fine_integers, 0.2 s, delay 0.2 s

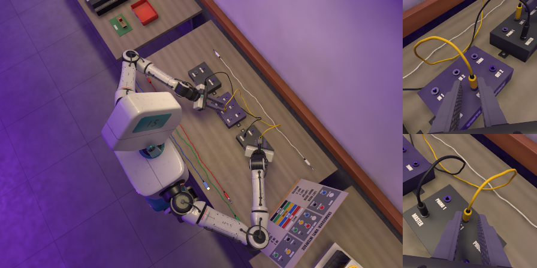R 539 -155 94, 51 42 -75, 67 -74 4, 27. L 477 124 93, 59 -47 -66, -63 -78 -1, 27. Base. Camera 139 -371 1459, 11 29 -95, 84 -53 -6
53923,-15529,9427,-25551,-10082,-9911,2716,47723,12417,9271,24880,-8835,11377,2651,0,0,0

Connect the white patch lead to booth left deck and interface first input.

54884,-19316,15146,-26277,-13108,-8220,2716,49025,17784,14829,25941,-11733,9586,2651,-6,2,0
